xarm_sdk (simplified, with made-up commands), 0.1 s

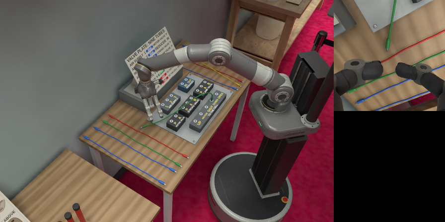R 702 -230 1030, -2 1 -100, -24 97 1, 16, tips 0 -21 158, 30 125 157, 0 19 160, -30 124 157. Base. Camera 854 1009 2344, -14 -66 -74, -98 21 0
arm.set_servo_cartesian([702.3, -230.3, 1029.7, 179.4, -0.9, -166.2])
arm.set_gripper_position(91)
arm.move_thumb(0.0, -21.0, 157.8)
arm.move_index(30.3, 124.7, 156.6)
arm.move_middle(0.0, 18.7, 160.0)
arm.move_ring(-30.3, 124.4, 157.0)
base.move(0.0, 0.0, 0.0)

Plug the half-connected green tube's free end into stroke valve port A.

arm.set_servo_cartesian([702.7, -229.7, 982.6, 180.1, 6.7, -160.1])
arm.set_gripper_position(90)
arm.move_thumb(0.0, -21.6, 158.3)
arm.move_index(30.3, 125.2, 156.6)
arm.move_middle(0.0, 19.3, 160.0)
arm.move_ring(-30.3, 124.4, 156.7)
base.move(0.2, 0.0, 0.0)
